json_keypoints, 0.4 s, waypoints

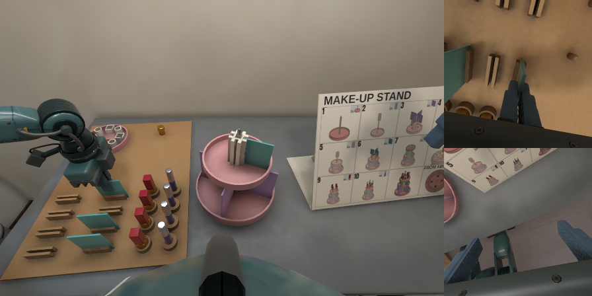R 302 -351 319, -1 -1 -100, -16 -99 1, 110. L 406 294 71, 1 0 -100, 100 9 1, 4. Base. Camera 111 0 497, 71 0 -70, 0 -100 0
{"right": {"points": [302.8, -349.6, 439.4, 311.9, -286.5, 318.8, 291.7, -414.9, 320.1]}, "left": {"points": [404.7, 293.5, 190.7, 417.5, 294.9, 70.8, 393.6, 292.8, 70.6]}, "base": [0.0, 0.0, 0.000]}

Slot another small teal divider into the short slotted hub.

{"right": {"points": [303.0, -349.8, 439.3, 312.1, -286.7, 318.7, 291.8, -415.1, 320.0]}, "left": {"points": [404.4, 293.8, 200.7, 415.5, 295.0, 80.8, 395.4, 293.2, 80.6]}, "base": [0.1, 0.0, 0.000]}
